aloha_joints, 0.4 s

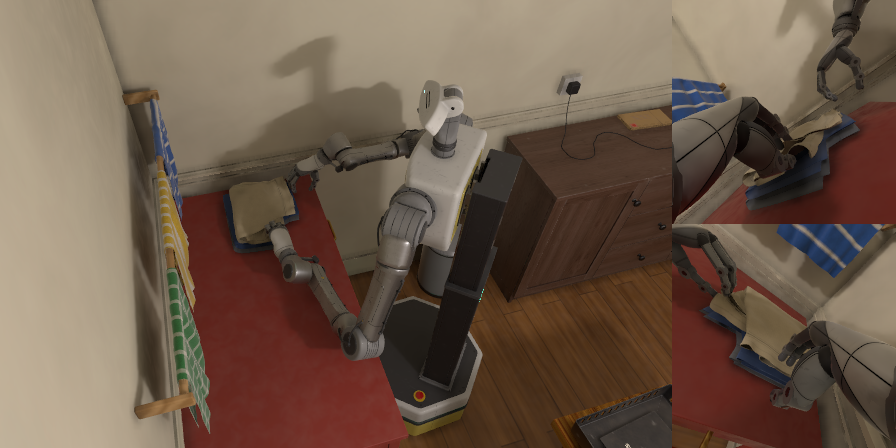R joints 24 37 -43 121 25 -64 28, 581 -107 886, 14 10 -98, 80 58 18, 47, tips 13 19 134, 25 82 136, 6 83 135, -11 83 131. L joints 0 33 -35 107 -6 -1 32, 568 127 865, 60 -47 -64, -51 40 -77, 16, tips 16 -34 134, 25 -67 135, 6 -67 135, -11 -67 131. Torso joints 766. Base. Camera -171 1203 2328, 28 -61 -74, -90 -43 0
[0.001, 0.569, -0.610, 1.874, -0.111, -0.009, 0.567, 0.16, 0.016, -0.034, 0.134, 0.025, -0.067, 0.135, 0.006, -0.067, 0.135, -0.011, -0.067, 0.131, 0.411, 0.649, -0.744, 2.117, 0.429, -1.108, 0.481, 0.46, 0.013, 0.019, 0.134, 0.025, 0.082, 0.136, 0.006, 0.083, 0.135, -0.011, 0.083, 0.131, 0.766, 0.000, 0.000, 0.000]

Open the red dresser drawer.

[-0.072, 0.631, -0.583, 1.957, -0.110, 0.001, 0.580, 0.33, 0.014, -0.025, 0.134, 0.025, -0.076, 0.135, 0.006, -0.076, 0.135, -0.011, -0.076, 0.131, 0.361, 0.698, -0.727, 2.243, 0.421, -1.162, 0.511, 0.46, 0.013, 0.018, 0.134, 0.025, 0.082, 0.136, 0.006, 0.083, 0.135, -0.011, 0.084, 0.131, 0.766, 0.000, 0.000, 0.000]
